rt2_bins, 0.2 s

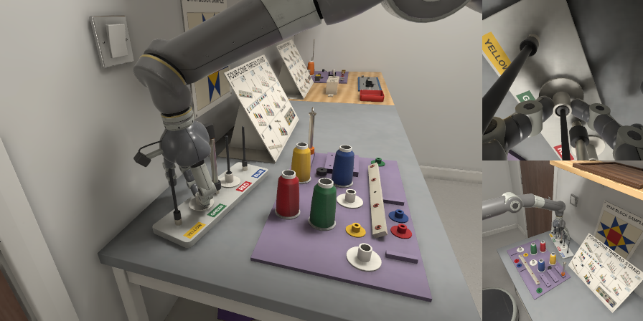R 809 15 52, -5 -16 -99, 80 -60 6, 16, tips 0 -22 175, 30 95 176, 0 18 178, -30 95 176. Base. Camera 511 503 404, 33 -83 -44, -94 -35 -4

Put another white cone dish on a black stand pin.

0 128 128 127 128 128 128 252 128 128 128 128 128 128 128 128 128 128 128 128 128 128 128
